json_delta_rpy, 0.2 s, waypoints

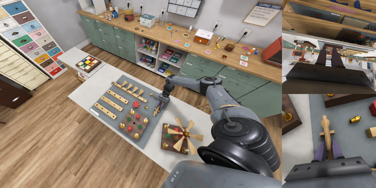R 344 -419 31, -14 59 -79, 97 22 0, 25. L 214 257 140, 19 -74 -64, 97 25 0, 20. Base. Camera 208 -47 864, 37 -35 -86, -69 -72 0

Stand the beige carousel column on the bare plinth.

{"right": {"position": {"x": -0.1, "y": -0.1, "z": 0.3}, "grip": 0.00}, "left": {"position": {"x": 0.2, "y": 0.2, "z": 0.2}}}
